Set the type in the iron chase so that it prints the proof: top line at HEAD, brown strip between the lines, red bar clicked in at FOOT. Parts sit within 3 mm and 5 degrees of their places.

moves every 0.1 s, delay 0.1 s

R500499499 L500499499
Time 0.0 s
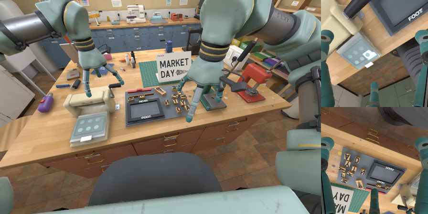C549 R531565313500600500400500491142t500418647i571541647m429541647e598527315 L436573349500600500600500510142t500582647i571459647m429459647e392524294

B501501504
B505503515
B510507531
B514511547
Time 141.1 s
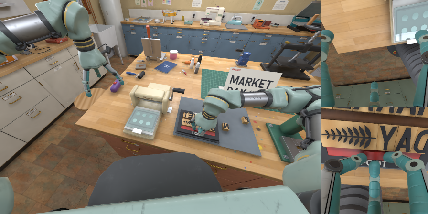C549 R552626318500600504576503435024t500475648i523513649m507496632e620556302 L436573349500600500600500510142t500582647i571459647m429459647e392524295

Rt500487499i496502497
Rt500495497i503506498
Rt500504498i507506498
Rt500502499i509506499
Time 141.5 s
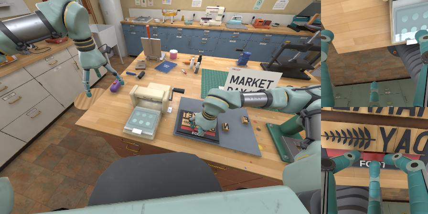C549 R552626318500600504576503435032t500464647i522516647m507496632e620556302 L436573349500600500600500510142t500582647i571459647m429459647e392524294

Ri508503500
Rt500499500i504499501
Ri501498501
Ri500497500
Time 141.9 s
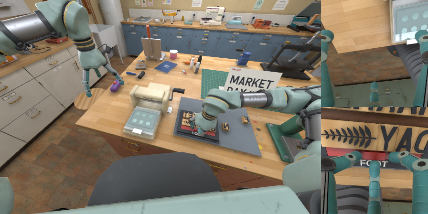C549 R552626318500600504576503435036t500466647i529519647m507496632e620556302 L436573349500600500600500510142t500582647i571459647m429459647e392524294

Ri500495500
Ri500494500
Ri501494501
Ri502494501
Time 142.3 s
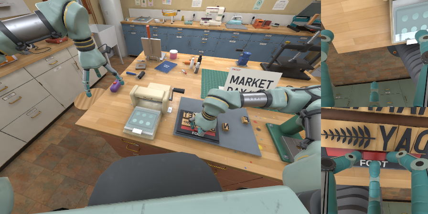C549 R552626318500600504576503435034t500466647i528517647m507496632e620556302 L436573349500600500600500510142t500582647i571459647m429459647e392524294

Ri503495500
Ri504497500
Ri505501499
Ri506504499
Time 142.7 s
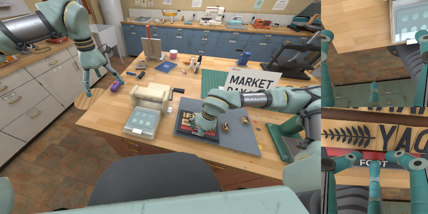C549 R552626318500600504576503435033t500466647i528514647m507496632e620556302 L436573349500600500600500510142t500582647i571459647m429459647e392524294

Ri507506499
Ri508507500
Ri507507501
R500492499i506504503
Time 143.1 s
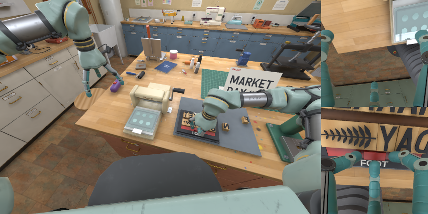C549 R552626318500600504576503435036t500466647i531519645m507496632e620556302 L436573349500600500600500510142t500582647i571459647m429459647e392524294

R501482499i502500503
R501465502i498495503
R502450505i495494501
R503437513i496496499
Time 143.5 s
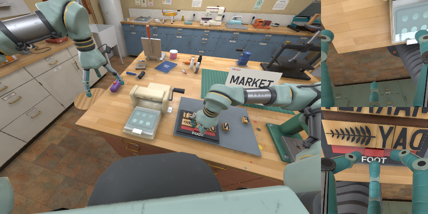C549 R552620318500600504576503435037t500466647i533519649m507496632e620554302 L436573349500600500600500510142t500582647i571459647m429459647e392524294

R505431522i498499498
R507429531
R508432536
R509438537
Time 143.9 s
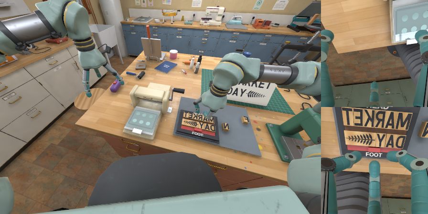C549 R554597326500600504576503435035t500466647i529516647m507496632e620542301 L436573349500600500600500510142t500582647i571459647m429459647e392524294

R509445536
R508456530
R506466523
R504478514
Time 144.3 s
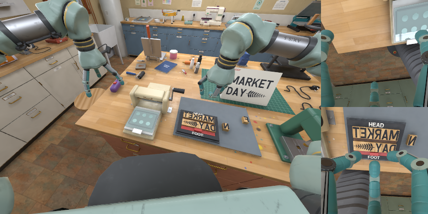C549 R556581337500600504576503435035t500466647i529517647m507496632e618531301 L436573349500600500600500510142t500582647i571459647m429459647e392524294

R502487508
hold
hold
hold
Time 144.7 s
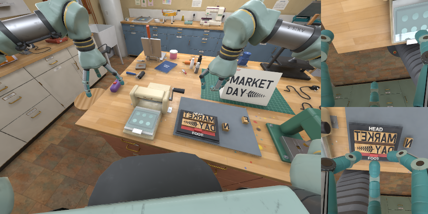C549 R557576341500600504576503435035t500466647i529517647m507496632e616528301 L436573349500600500600500510142t500582647i571459647m429459647e392524294

hold
hold
hold
hold
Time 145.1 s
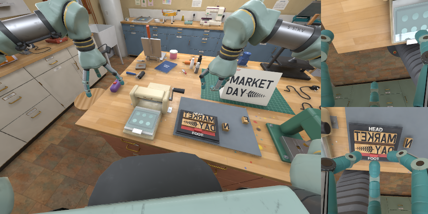C549 R557576341500600504576503435035t500466647i529517647m507496632e616527301 L436573349500600500600500510142t500582647i571459647m429459647e392524294

hold
hold
hold
hold
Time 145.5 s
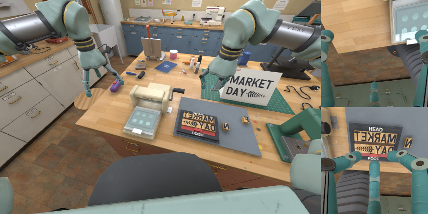C549 R557576341500600504576503435035t500466647i529517647m507496632e616527301 L436573349500600500600500510142t500582647i571459647m429459647e392524294

done
